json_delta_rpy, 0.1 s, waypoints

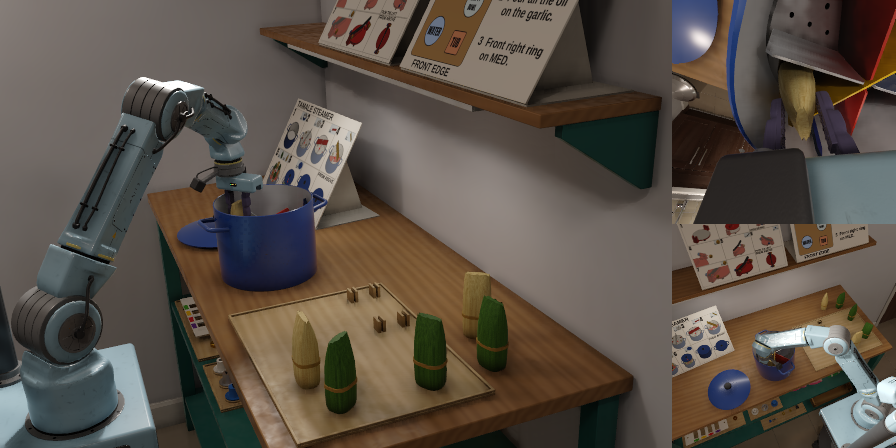R 458 400 141, 0 0 -100, 63 -77 0, 32. Camera 129 -1221 706, 31 88 -35, 93 -35 -5

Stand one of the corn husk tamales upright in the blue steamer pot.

{"arm": {"position": {"x": 0.7, "y": 0.0, "z": -0.5}, "rotation": {"roll": 0.0, "pitch": 0.0, "yaw": 0.5}, "grip": 0.64}}
